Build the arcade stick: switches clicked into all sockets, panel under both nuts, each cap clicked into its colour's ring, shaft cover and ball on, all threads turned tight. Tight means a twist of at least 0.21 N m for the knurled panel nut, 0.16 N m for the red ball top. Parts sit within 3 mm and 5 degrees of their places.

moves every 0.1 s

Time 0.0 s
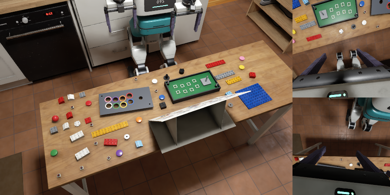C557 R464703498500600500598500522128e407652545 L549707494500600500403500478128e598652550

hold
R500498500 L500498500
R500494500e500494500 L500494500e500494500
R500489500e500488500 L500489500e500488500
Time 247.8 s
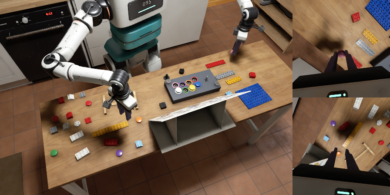C557 R473728374500600500428500570034e404671401 L628744493501600500466500406031e607661564

L441489489500504501500
Re500501500 L441493485500505501500e502496493
L441494482500505502500e504494483
L442496479500505502500
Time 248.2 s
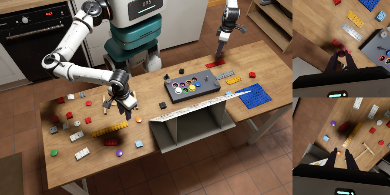C557 R473728374500600500428500570034e404672401 L602741486501600499460500408031e608659562

L444498476500505501500
L445499473500506501500
L446499470500506501500
L447500468500505501500
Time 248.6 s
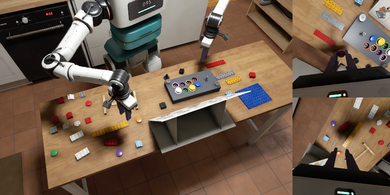C557 R473728374500600500428500569034e404672401 L578740474500600500452500412031e611659543

L449500466500505501500e496498441
L452500463500505501500e490498439
L454500461499505500500e484500439
L456500458499505500500e480502443
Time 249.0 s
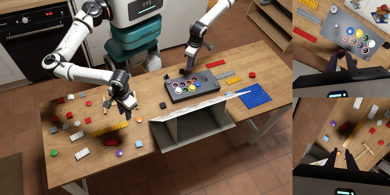C557 R473728374500600500428500569034e404672401 L557740457501600501445501416031e607659515

L458500456499505501500e475503445
L462503458499505501500e473505452
L467506461499504500500e473505460
L477511472499502500500
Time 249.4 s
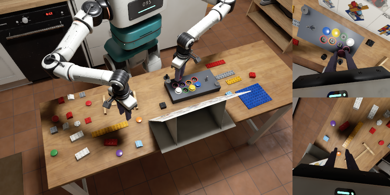C557 R473728374500600500428500569034e404672401 L541742440500600501440501420031e594661493

L487513483499501501500
L495509492499501501500
hold
hold
hold
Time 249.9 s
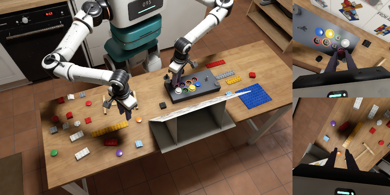C557 R473728374500600500428500569034e404672401 L538745436500600500440500420031e591663489

L501506500
L501511500
L501511500
L501508499
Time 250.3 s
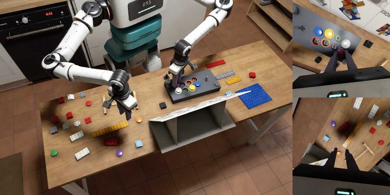C557 R473728374500600500428500570034e404672401 L539749436500600500440500420031e590665489

L500507499
L500507500
L500507501
L500509501500500500500
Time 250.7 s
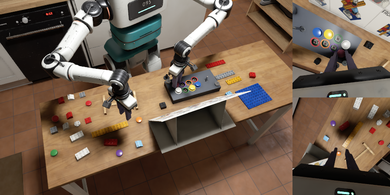C557 R473728374500600500428500569034e404672401 L539750436500600500440500420031e590666488

L499511501
L501511500
hold
hold
L501506499
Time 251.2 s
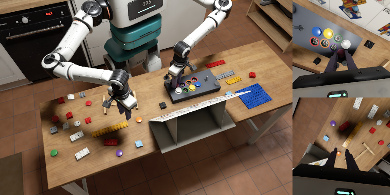C557 R473728374500600500428500569034e404672401 L538751437500600500439500420031e590666488

L501503499
L501500499
L501498499
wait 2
L501498499499500500510
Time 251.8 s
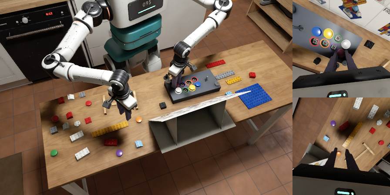C557 R473728374500600500428500570034e404672401 L538751437500600500439500420031e590666488

L501498499499500500506
hold
hold
hold
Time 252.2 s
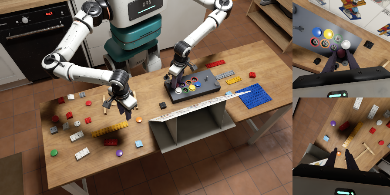C557 R473728374500600500428500569034e404672401 L539751436500600499440499420038e590666489

hold
R495498504501499500509 L501494502
R485494510502497499500 L504482504
R473498519503493497500 L511471510
